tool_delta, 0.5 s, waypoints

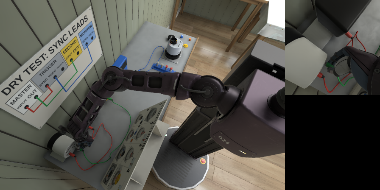R -272 816 145, -34 71 -62, 35 71 62, 8, tips 11 29 104, 19 48 105, 6 50 105, -8 36 47, -18 35 42. Base. Camera 1644, 4 87 49, 100 -5 0

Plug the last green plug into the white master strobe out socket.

R508500500500500500492t502518493i498489496m499491496r500500500l500500500 B500500500
